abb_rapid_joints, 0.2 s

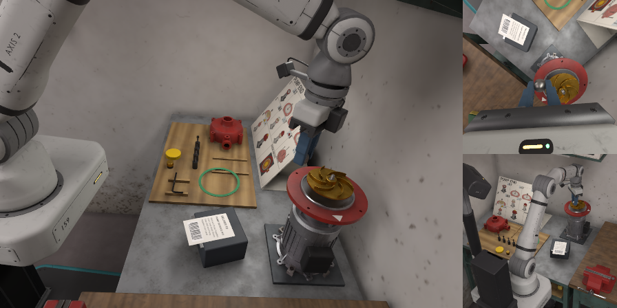R joints -3 31 80 0 70 -141, 652 29 331, -1 0 -100, 59 80 0, 22. Torso joints 476. Base. Camera 507 -429 637, 1 82 -58, 99 7 11
MoveAbsJ [-2.7,30.6,80.3,0.2,69.7,-141.0], vmax, fine, tool0;
g_MoveTo 22.0;
Set_torso [475.7];
Set_base [0.0,0.0,0.0];

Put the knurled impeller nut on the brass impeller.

MoveAbsJ [-3.6,38.6,68.3,0.2,73.2,-154.1], vmax, fine, tool0;
g_MoveTo 0.0;
